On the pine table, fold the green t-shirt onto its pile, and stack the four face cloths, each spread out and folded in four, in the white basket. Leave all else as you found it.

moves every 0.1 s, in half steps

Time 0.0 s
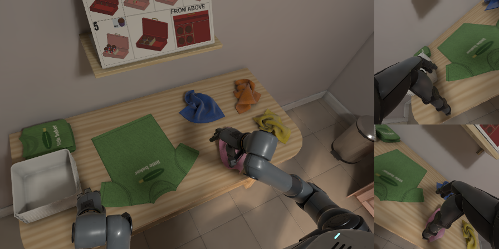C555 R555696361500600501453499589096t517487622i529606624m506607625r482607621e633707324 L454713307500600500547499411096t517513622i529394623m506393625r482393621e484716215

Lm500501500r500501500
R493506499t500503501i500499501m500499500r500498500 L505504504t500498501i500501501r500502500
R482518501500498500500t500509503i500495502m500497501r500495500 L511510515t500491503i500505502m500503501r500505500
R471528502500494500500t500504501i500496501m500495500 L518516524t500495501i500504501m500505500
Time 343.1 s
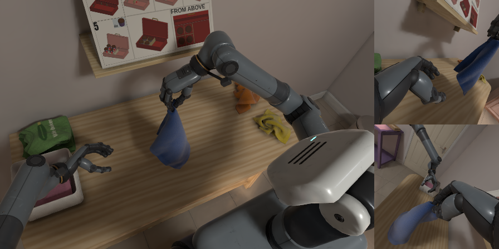C555 R508653376491600497406491467000t519545621i525559624m506556623r487553621e610651374 L455699345586550512514500401049t517486624i527420625m506420625r484420621e433638238

hold
hold
hold
hold
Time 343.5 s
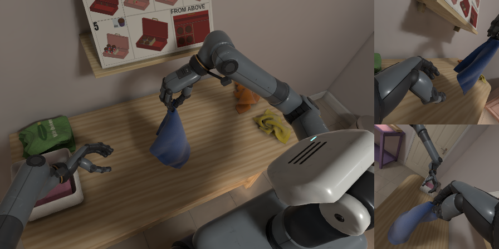C555 R508653376491600497406491466000t519545621i525559624m506556623r487553621e610651374 L455699345586550512514500401049t517486624i527420625m506420625r484420621e433638238

hold
hold
hold
hold
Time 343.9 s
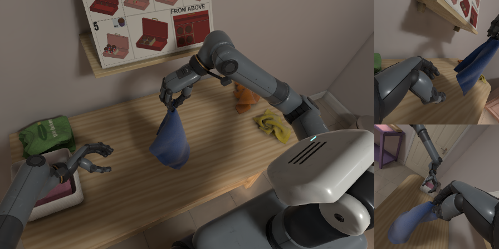C555 R508653376491600497406491467000t519545621i525559624m506556623r487553621e610651374 L455699345586550512514500401049t517486624i527420625m506420625r484420621e433638238

hold
hold
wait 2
L505500509500504500500
L507500517502506499500i500501500m500501500r500501500
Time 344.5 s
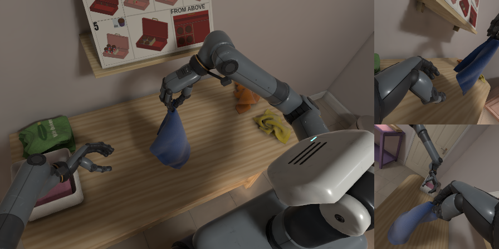C555 R508653375491600497406491467000t519545621i525559624m506556623r487553621e610651374 L456699347586550511512500401049t517486624i527420625m506420625r484420621e433638239

L509500525501508497500e502532520
L511500531501508497500t500499500r500502500e504542523
R500500500500498500500 L513500534501510497500t500495500i500502500m500501500e505542529
L514500538501510497500t500498500m500502500r500502500e506540535
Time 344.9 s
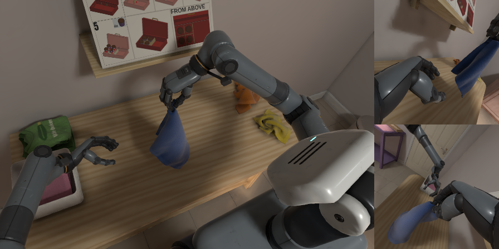C555 R508653376491600497406491466000t519545621i525559624m506556623r487553621e610651374 L458700353588548505505500400046t517484624i526422625m506421625r485421621e434646245

L515500540501510497500t500495500i500503500e506534543
L516500541501512497500t499500500m500502500r500502500
L518500540499512498500t500497500i500502500
L520500539498512497500t500501500
